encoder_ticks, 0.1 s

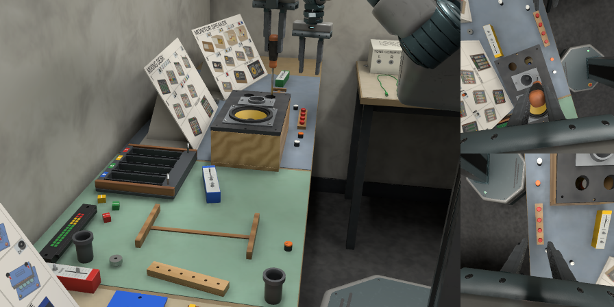R joints 110 72 -116 129 -90 81 -34, 443 -383 963, 0 0 -100, 100 0 0, 46. L joints 131 -11 -124 89 140 -59 160, 511 -150 1086, 0 0 -100, -100 3 0, 29. Torso joints 721. Base. Camera 97 1354 1451, 31 -85 -42, -94 -35 1
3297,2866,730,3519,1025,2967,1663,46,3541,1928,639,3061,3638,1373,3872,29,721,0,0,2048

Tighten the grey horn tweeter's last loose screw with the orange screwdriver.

3297,2867,731,3520,1026,2968,1663,46,3528,1928,640,3067,3621,1381,3885,0,721,0,0,2048
